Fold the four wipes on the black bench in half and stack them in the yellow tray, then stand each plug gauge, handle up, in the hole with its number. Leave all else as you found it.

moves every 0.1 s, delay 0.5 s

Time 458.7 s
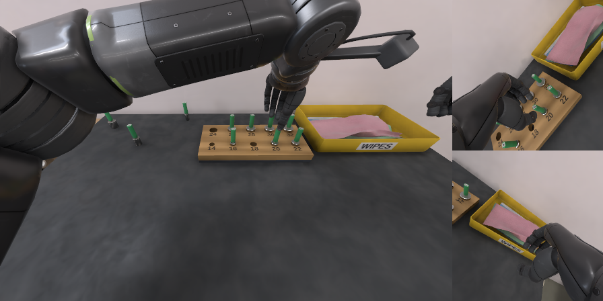C543 R603536312500600500505500600031t515524624i521570625m504570625r487571622l472572609e631536235 L531547330500600505467504406024t514473624i521434625m503433625r487433621l472432609e447514284 E500522

L448498503500495500500e462501493
L449498503500495500500e462502491
L450498503500495500500e464505491
L449499503500495500500e463505488
L448501503499495500500
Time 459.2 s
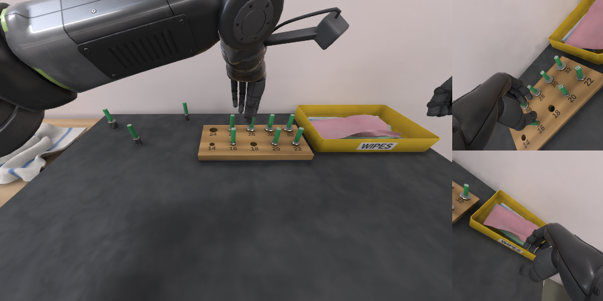C543 R603535312500600500505500600031t515524624i521570625m504570625r487571622l472572609e631536235 L509545332500600500475500403024t514473624i521434625m503433625r487433621l472432609e428514283 E500522

L448502504499495500500
L448499504500494500500
L447501503500494501500
L447501503500494501500e471507483
L448502503500495500500
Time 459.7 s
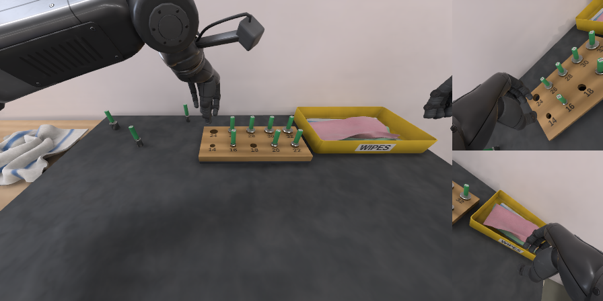C543 R603536313500600500505500600031t515524624i521570625m504570625r487571622l472572609e631536235 L484546334501600500483500401024t514473624i521434625m503433625r487433621l472432609e409516277 E500522

L449501504500495500500
L451502503500495500500
L455503503500495500500
L458504502500496500500e481510485
L461505503500497500500e484508486
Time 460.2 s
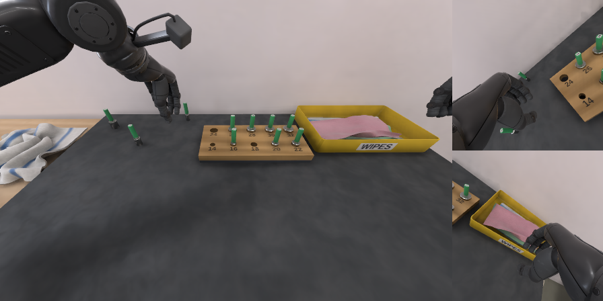C543 R603535312500600500505500600031t515524624i521570625m504570625r487571622l472572609e631536234 L462546336500600500492500400024t514473624i521434625m503433625r487433621l472432609e397520271 E500522

L472505502e490505491
L483508501
L492508500
L494508499500499501500
L496508499
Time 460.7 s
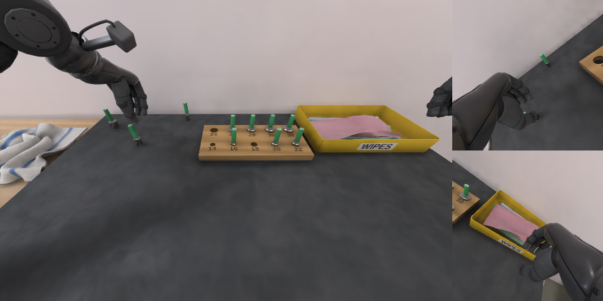C543 R603536313500600500505500600031t515524624i521570625m504570625r487571622l472572609e632536235 L440548338501600500499500400024t514473624i521434625m503433625r487433621l472432609e385525263 E500522

L498508499
L499509499
L500509499
L500509499
L500508499
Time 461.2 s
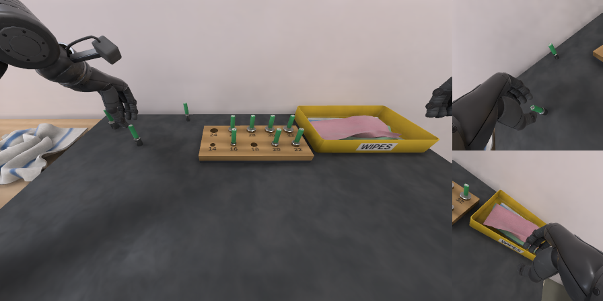C543 R603536313500600500505500600031t515524624i521570625m504570625r487571622l472572609e632536235 L433553339500600500501500400024t514473624i521434625m503433625r487433621l472432609e381528259 E500522

L499507499
L499505499
hold
hold
hold
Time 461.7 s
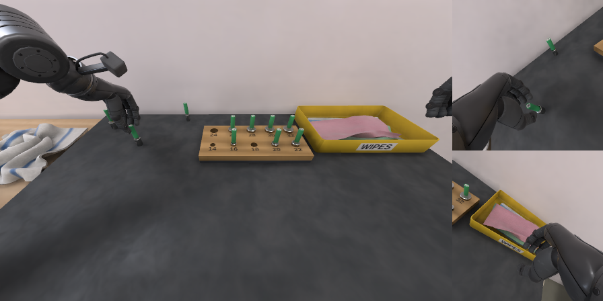C543 R603536313500600500505500600031t515524624i521570625m504570625r487571622l472572609e632536235 L433557339500600500501500400024t514473624i521434625m503433625r487433621l472432609e380530259 E500522

L501499499501501499500
Lt501497500i500503500m501503500r500502500l500502500
Lt501495500i500505500m501505500r500504500l500505500
Li500505500m500505500r500504500
Lt500496500i500505500m500505500r500504500l500504500
Lt500496500i500505500m500505500r500504500l500504500
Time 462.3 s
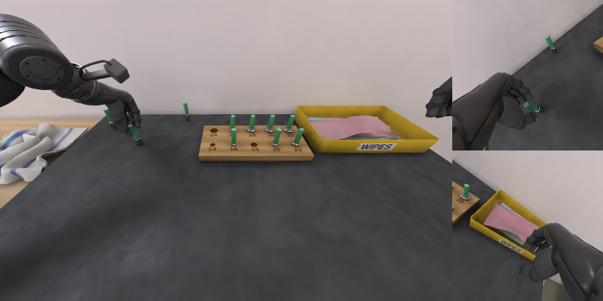C543 R603536313500600500505500600031t515524624i521570625m504570625r487571622l472572609e632536235 L433559339500600500501500400024t514473624i521434625m503433625r487433621l472432609e379531259 E500522

Lt500496500i500505500m500505500r500504500l500504500
Lt500496500i500506500m500505500r500504500l500504500
Lt500501500i500506500m500501500r500504500l500504500
Lt500499499i500502499m500501499r500506500l500506500
Lt500493498i500501499m500502499r500507500l501506500
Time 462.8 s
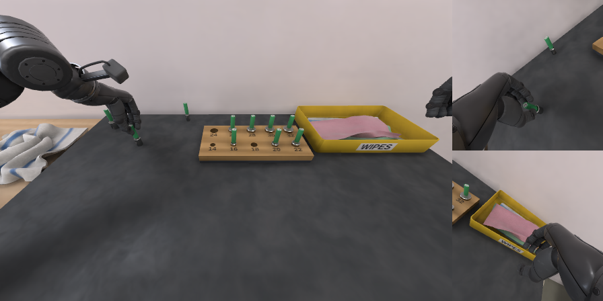C543 R603536313500600500505500600031t515524624i521570625m504570625r487571622l472572609e632536235 L434559339501600501500501400010t515466624i521441626m504440625r487439621l472438609e379532259 E500522

Lt501489497i500501499
L500499499t500491498m500503499
Li499504499m500504498
Lt500494498m500505498
hold
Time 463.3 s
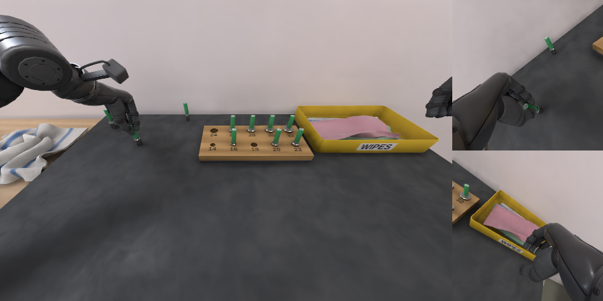C543 R603536313500600500505500600031t515524624i521570625m504570625r487571622l472572609e632536235 L433559339501600501500501400006t515466624i521447625m504443625r487446621l472445609e379531259 E500522

hold
L499497499
L499495499
L500493499
L500492499
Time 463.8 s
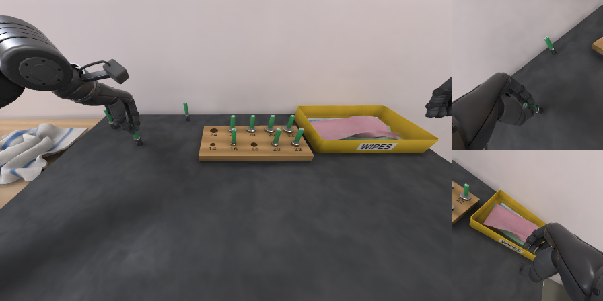C543 R603536313500600500505500600031t515524624i521570625m504570625r487571622l472572609e632536235 L434559339501600501500501400003t516463624i521447626m503442626r487450621l473448609e379532259 E500522

L500487499
L499482499
L500478499t500492498m501505498
L500480499t500491497i500504498e506489502
L499485499t500490497
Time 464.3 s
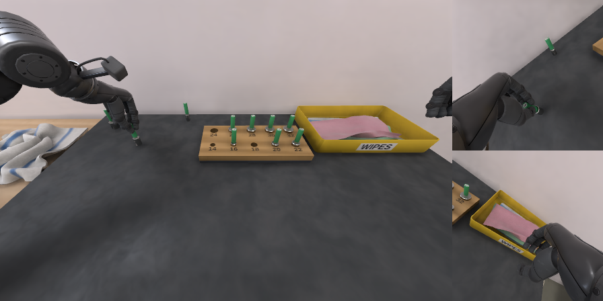C543 R603536313500600500505500600031t515524624i521570625m504570625r487571622l472572609e632536235 L434558339501600500500500400003t516463624i521447625m503443626r487450621l473448609e379531259 E500522

L499493499
Li500505498m500507497r500501500l500501500
hold
hold
L506498497500501501500
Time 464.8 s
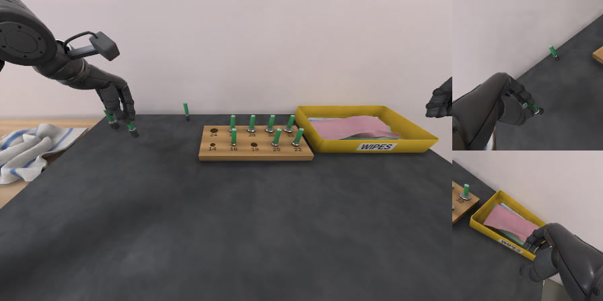C543 R603536313500600500505500600031t515524624i521570625m504570625r487571622l472572609e632536235 L434550339501600501500501400003t516463624i521447625m504442626r487450621l473448609e381528260 E500522

L513497495500502501500i499502499
L523496492501503501500
L528495491501503501500
L532495489501504501500
L532495489501504501500
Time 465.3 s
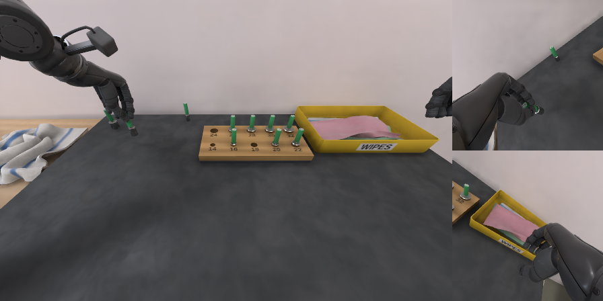C543 R603536313500600500505500600031t515524624i521570625m504570625r487571622l472572609e632536235 L434549339501600500500500400001t516462624i521449624m503442626r487451621l473449609e381527259 E500522

L532495489501504501500e515489510
L532495489501504502500
L533495489501504502500t499491497m501508496
L533495489501504501500
L536496490501504500500
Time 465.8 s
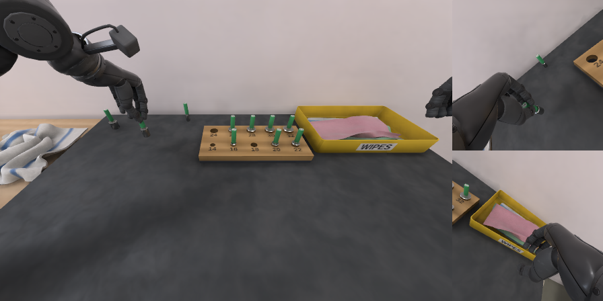C543 R603536313500600500505500600031t515524624i521570625m504570625r487571622l472572609e631536235 L447548335498600502494502400002t516462624i521448624m503442626r487451621l473449609e386524264 E500522

L539498489500505500500
L542499489500505500500e525490514
L541499489500505500500
L541498489500505500500
L541498488500505499500
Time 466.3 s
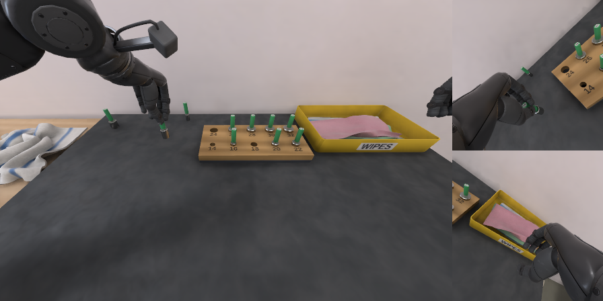C543 R603535312500600500505500600031t515524624i521570625m504570625r487571622l472572609e631536235 L462546330496600503488503401001t515462624i521448624m503443626r487451621l473449609e392520267 E500522

L541498489500505499500
L541498489500505499500e529492510
L541498489500505500500
L540498490501505500500
L537499495501505500500t498491497i500502500m502509496
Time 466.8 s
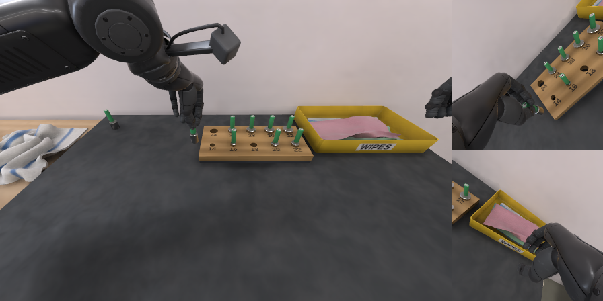C543 R603536313500600500505500600031t515524624i521570625m504570625r487571622l472572609e631536235 L482546326496600504480503402001t515462624i521448624m503443626r487451621l473449609e404516274 E500522

L532500501500504499500
L529500505500503499500
L528500507500503500500m500508496e528500506
L525503514501503500500e527502506
L520507520e523505506
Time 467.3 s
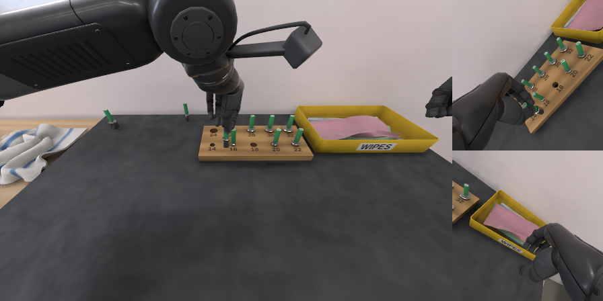C543 R603536313500600500505500600031t515524624i521570625m504570625r487571622l472572609e631536235 L504546321496600504471503404002t515462624i521448625m503442626r487451621l473449609e421512280 E500522

L511509518500501499500m501509496
L505508510
L502506504
L502506502
hold
